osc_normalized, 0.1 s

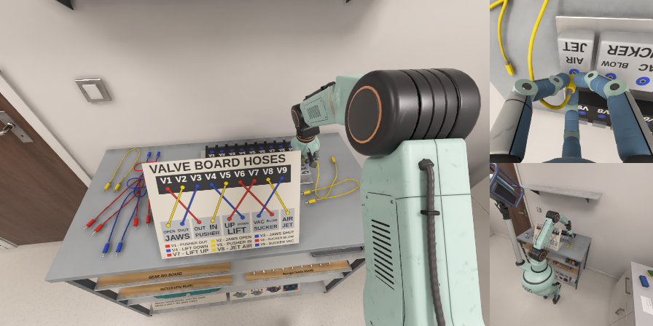R 582 -80 937, 18 -21 -96, 50 86 -9, 8, tips 0 -11 146, 10 6 146, -11 7 146. Base. Camera 51 202 1524, 67 -7 -74, -10 -99 0

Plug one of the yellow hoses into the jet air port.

[0.000, 0.000, -0.010, 0.000, 0.000, 0.000, 0.77, 0.000, 0.007, -0.007, -0.007, 0.000, -0.007, 0.006, -0.007, -0.013, 0.000, 0.000, 0.000]
